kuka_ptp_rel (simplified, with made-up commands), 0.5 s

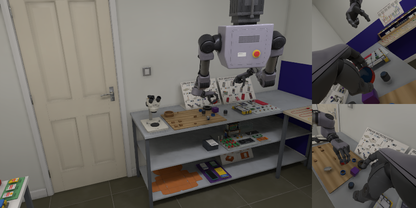R joints 21 9 91 51 -91 -26, 524 -185 1078, -24 32 -92, 74 67 4, 43, tips 15 7 124, 24 86 126, 5 44 74, -11 40 66, -27 38 59. L joints 25 -4 52 69 -67 -94, 536 22 936, 14 -50 -85, -29 80 -52, 43, tips 15 -17 125, 23 -73 125, 5 -75 125, -12 -43 56, -28 -40 51. Torso joints 762. Base. Camera -1488 572 1639, 94 0 -33, -2 -100 -5

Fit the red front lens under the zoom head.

R: PTP_REL {A1 3.60, A2 -7.40, A3 -23.86, A4 3.45, A5 19.50, A6 16.27}
R: GRIP(43.4)
L: PTP_REL {A1 2.81, A2 -0.22, A3 -4.74, A4 2.94, A5 -0.33, A6 -3.55}
L: GRIP(27.9)
